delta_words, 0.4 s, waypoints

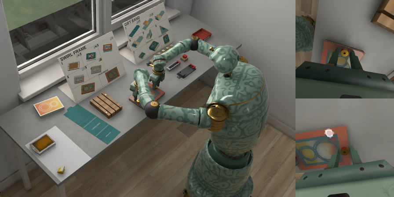R 190 1511 1594, 1 100 1, 56 -1 83, 33. L 81 1509 1457, 0 100 0, -83 -1 55, 33. Base. Camera 1542, 7 71 70, 100 -9 0

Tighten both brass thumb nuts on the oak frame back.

R away 1 ccw 41 L down 1 near 1 ccw 41 tipright 1 B500500500
